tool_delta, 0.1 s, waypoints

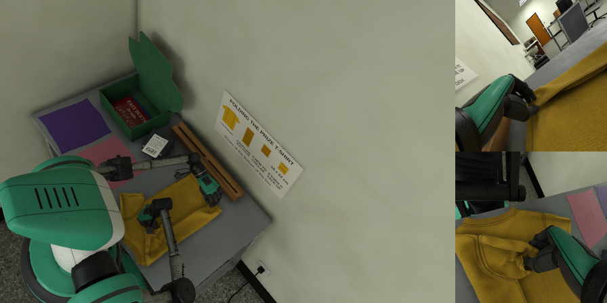R -30 1507 574, 33 94 -10, -90 35 28, 9, tips 15 34 124, 21 58 125, 4 59 125, -13 59 122, -27 61 109. L 217 1508 705, 28 90 -35, -57 44 69, 10, tips 16 -34 124, 21 -59 125, 4 -59 125, -12 -59 122, -27 -61 110. Base. Camera 1534, 16 82 54, 98 -19 0

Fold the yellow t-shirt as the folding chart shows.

R501502499500500500507t500497500i500505500m500505500r500505500l500505500 L500503499500500500507t500503500i500495500m500495500r500495500l500496500 B500500500
